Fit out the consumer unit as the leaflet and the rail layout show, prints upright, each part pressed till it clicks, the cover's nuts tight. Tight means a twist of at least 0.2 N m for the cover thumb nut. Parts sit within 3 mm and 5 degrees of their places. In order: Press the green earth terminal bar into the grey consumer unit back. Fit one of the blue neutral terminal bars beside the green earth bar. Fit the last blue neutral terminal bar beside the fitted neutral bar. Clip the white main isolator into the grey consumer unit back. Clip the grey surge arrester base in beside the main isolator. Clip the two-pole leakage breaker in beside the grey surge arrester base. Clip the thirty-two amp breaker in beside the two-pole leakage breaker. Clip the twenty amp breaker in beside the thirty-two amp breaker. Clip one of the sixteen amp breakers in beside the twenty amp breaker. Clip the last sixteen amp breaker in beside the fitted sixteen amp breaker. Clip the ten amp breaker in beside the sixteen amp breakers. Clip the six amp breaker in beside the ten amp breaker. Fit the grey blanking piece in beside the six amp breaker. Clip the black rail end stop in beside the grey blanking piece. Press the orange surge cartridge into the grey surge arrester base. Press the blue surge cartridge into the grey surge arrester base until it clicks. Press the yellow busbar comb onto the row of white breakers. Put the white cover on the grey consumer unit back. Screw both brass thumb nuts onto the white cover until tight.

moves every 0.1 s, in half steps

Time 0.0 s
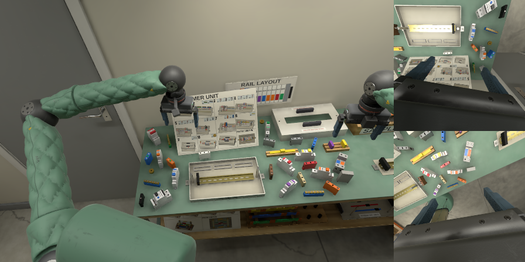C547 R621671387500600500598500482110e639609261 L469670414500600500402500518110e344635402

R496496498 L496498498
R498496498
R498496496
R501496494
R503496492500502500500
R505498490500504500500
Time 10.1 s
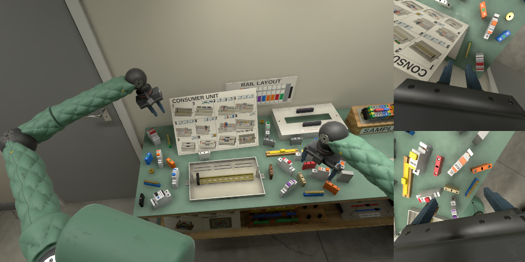C547 R601719386500600500564500423110e653668270 L438692458525597506406526478030e316656390

L498600498
L496600498
L496600498e504538504
Re499498514 L498598498
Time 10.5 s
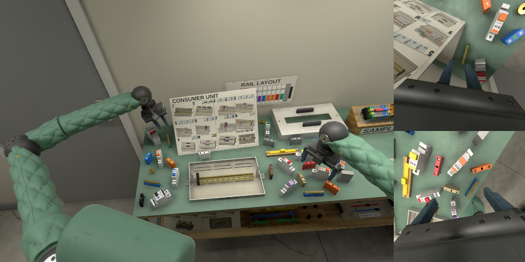C547 R601720386500600500564500423110e653669270 L437717458525597506406526478030e315665390

L498594498
L498582498
L498566498
L498538500
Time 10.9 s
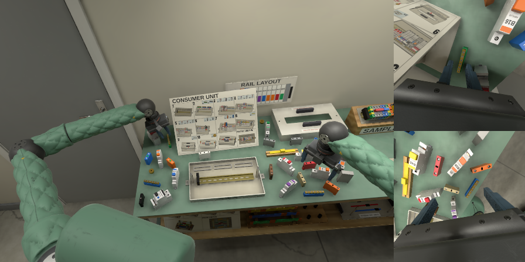C547 R601719386500600500564500423110e653668270 L438734458525597506406526478030e315672390

L498520498
hold
hold
L496498500
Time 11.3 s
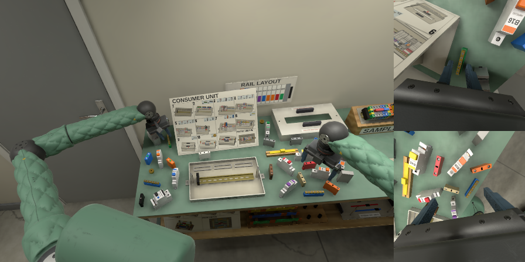C547 R601719386500600500564500423110e653668270 L438735458525597506406526478030e315673390

hold
hold
L498496498
L498494498
L496492496
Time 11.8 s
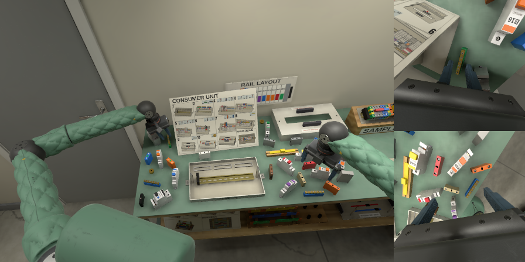C547 R601719386500600500564500423110e653668270 L437735458525597506406526478030e315673390

hold
hold
hold
L500508500
L500520500
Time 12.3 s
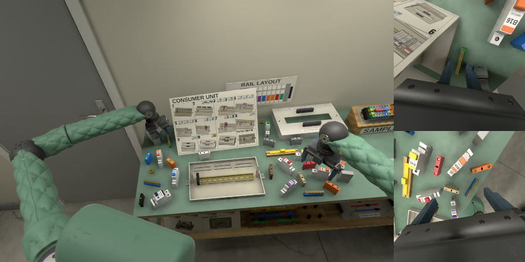C547 R601719386500600500564500423110e653668270 L437736458525597506406526478030e315673390

L500540500
L500552500
L498546498
L496528498500500500470
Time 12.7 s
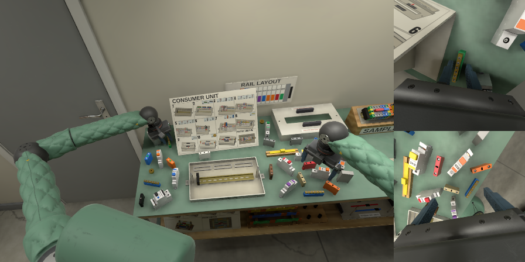C547 R601719386500600500564500423110e653668270 L438745458525597506406526478030e316678390

L496512498
hold
hold
L498496498
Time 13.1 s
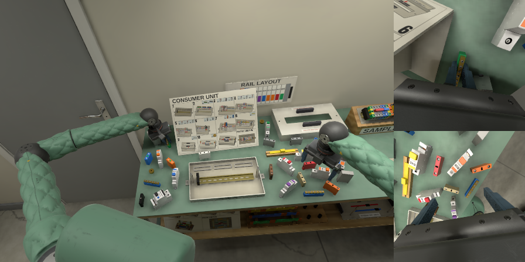C547 R601719386500600500564500423110e653668270 L438747458525597506406525478013e316679390

L498486498
L498470500
L498440500
L498410496e504468504
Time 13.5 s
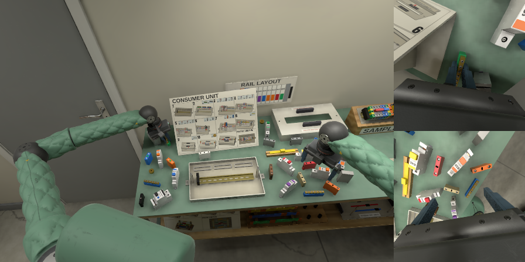C547 R601719386500600500564500423110e653668270 L438741458525597506406526478013e315676390

Re499494514 L501398492500496500500e505460507
L506400482500492500500e505460507
L514432461500480504500
L522458438497466506500
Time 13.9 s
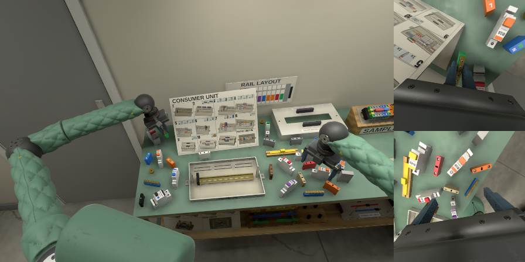C547 R601719386500600500564500423110e653667270 L439722454523597508408525471013e315668390

L531484413495450510500
L538494401493438509500
L548498400493432509500e547486533
L562498404491428509500e568480545
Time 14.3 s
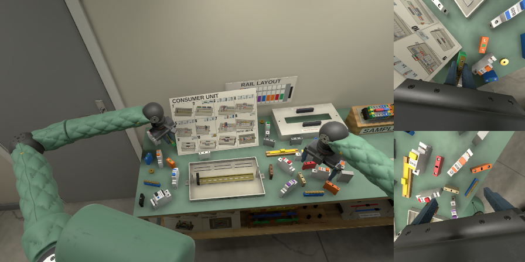C547 R601719386500600500564500423110e653667270 L448720435513599511427517434013e320664393

L580498417489426509500
L595502435487428507500
L604510446485430505500
L603524452488434503500e621514554
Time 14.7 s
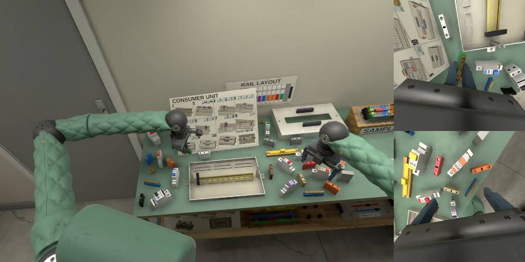C547 R602720386500600500564500423110e653667270 L468722420502600506470506405013e341662405

Re497506510 L590548459490444501500e606528545
L569566469492458499500e581542530
L540572480496474500500e554544519
L519562490498488500500
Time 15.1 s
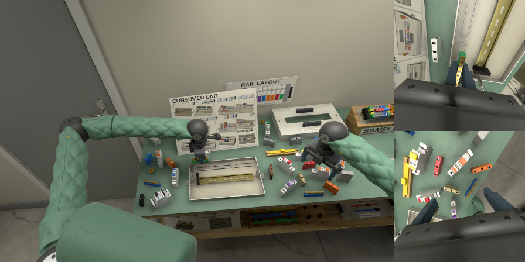C547 R601719386500600500564500423110e653667270 L484735414499600500502500400013e358668412

L505544494
L500520498
L498506498
hold
